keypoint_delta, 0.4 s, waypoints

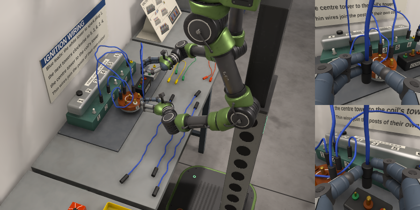R -74 1260 1636, -98 16 -13, -15 -14 98, 10, tips 0 -15 144, 12 13 145, -12 12 146. L -62 1252 1372, -75 17 64, 66 14 74, 10, tips 0 13 144, 12 -14 146, -12 -14 146. Base. Camera 1420, 0 68 73, 100 0 0

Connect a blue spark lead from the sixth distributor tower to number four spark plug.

R412501484497501514501505494t500526487i500478489m500476488 L501500500492498492506501507t500483492i500518492m500516493 B500500500
